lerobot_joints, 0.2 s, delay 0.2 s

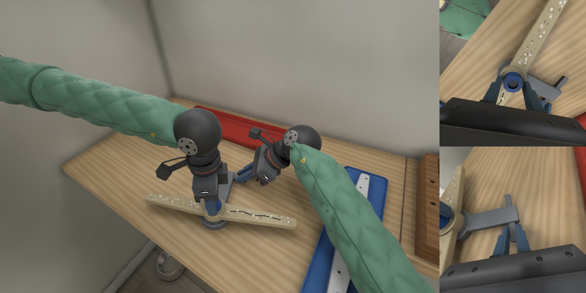R joints 36 19 -46 84 -101 78 -66, 766 53 18, -18 69 -70, 97 26 0, 14. L joints 72 37 -97 114 -112 79 -160, 627 61 67, 0 0 -100, 87 49 0, 43. Torso joints 839. Camera 388 -148 499, 63 44 -64, 49 -86 -10
{"right_j1.pos": 36.4, "right_j2.pos": 19.3, "right_j3.pos": -45.7, "right_j4.pos": 84.3, "right_j5.pos": -100.8, "right_j6.pos": 78.0, "right_j7.pos": -66.2, "right_grip.pos": 13, "left_j1.pos": 71.9, "left_j2.pos": 36.9, "left_j3.pos": -97.4, "left_j4.pos": 114.5, "left_j5.pos": -111.6, "left_j6.pos": 79.5, "left_j7.pos": -159.9, "left_grip.pos": 39, "t1.pos": 838.9}

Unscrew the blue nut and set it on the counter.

{"right_j1.pos": 36.4, "right_j2.pos": 19.3, "right_j3.pos": -45.6, "right_j4.pos": 84.3, "right_j5.pos": -100.8, "right_j6.pos": 78.1, "right_j7.pos": -66.2, "right_grip.pos": 0, "left_j1.pos": 71.9, "left_j2.pos": 36.8, "left_j3.pos": -97.5, "left_j4.pos": 114.3, "left_j5.pos": -111.5, "left_j6.pos": 79.7, "left_j7.pos": -159.9, "left_grip.pos": 3, "t1.pos": 839.0}
